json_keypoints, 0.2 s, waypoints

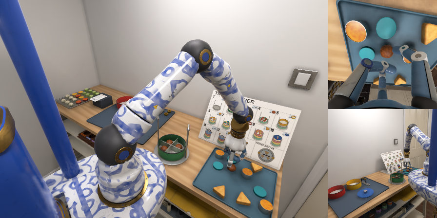R 538 -116 56, 0 -1 -100, -11 -99 1, 44, tips 0 23 116, 29 17 147, -29 17 147. Base. Camera -55 -352 648, 54 68 -50, 78 -63 0
{"arm": {"points": [538.3, -115.0, 175.7, 542.0, -83.8, 55.5, 534.9, -147.8, 56.0], "thumb": [0.0, 23.3, 116.2], "index": [28.9, 17.2, 147.1], "middle": [-29.1, 17.0, 146.6]}, "base": [0.0, 0.0, 0.000]}

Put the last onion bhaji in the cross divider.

{"arm": {"points": [537.4, -115.8, 155.5, 541.2, -84.5, 35.3, 534.3, -148.3, 35.6], "thumb": [0.0, 23.3, 116.1], "index": [28.9, 17.4, 147.1], "middle": [-29.2, 16.3, 146.9]}, "base": [0.3, 0.5, 0.001]}
